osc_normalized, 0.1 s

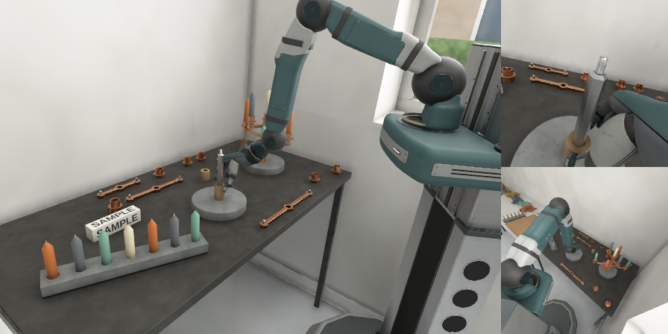R 590 -117 841, 34 32 -88, 67 -74 0, 20, tips 15 22 125, 15 70 125, 6 45 63. Base. Camera 444 862 1342, 5 -91 -40, -99 -8 7

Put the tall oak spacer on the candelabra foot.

[0.000, 0.000, 0.000, 0.000, 0.000, 0.000, 0.36, 0.000, 0.000, 0.000, 0.000, -0.007, 0.000, 0.000, 0.000, 0.025, 0.000, 0.000, 0.000]
